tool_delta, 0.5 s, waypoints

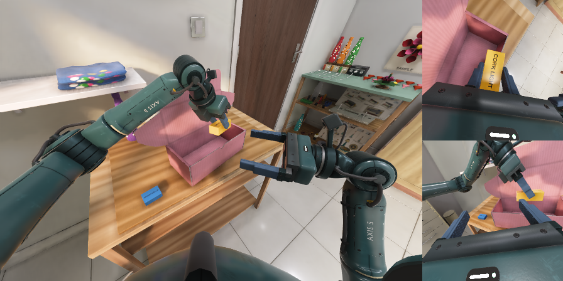R 96 224 253, -92 7 39, 39 1 92, 110. L 32 258 416, 39 85 34, 80 -13 -59, 37. Base. Head -3 39. Camera 452, 0 63 78, 100 0 0

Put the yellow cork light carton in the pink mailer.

R500500500 L545482563488506516499 B500500500
